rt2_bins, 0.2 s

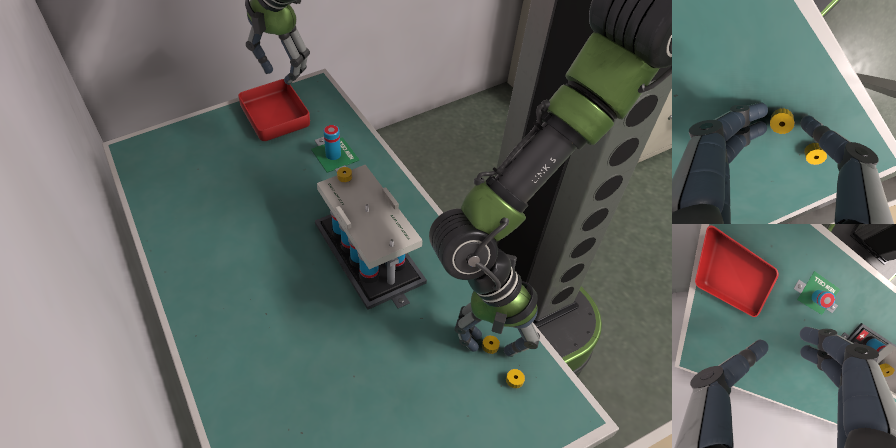R 363 -285 904, 0 0 -100, -58 82 0, 35, tips 0 -26 145, 12 26 146, -12 26 146. L 263 295 717, 0 0 -100, -68 73 0, 37, tips 0 28 145, 12 -26 146, -12 -26 146. Base. Camera 635 618 1557, -24 -60 -76, -90 43 -6

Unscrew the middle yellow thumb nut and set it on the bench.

0 128 128 128 128 128 128 183 128 128 128 128 128 128 128 128 128 128 128 137 128 128 126 190 128 124 127 128 132 128 128 133 128 128 128 128
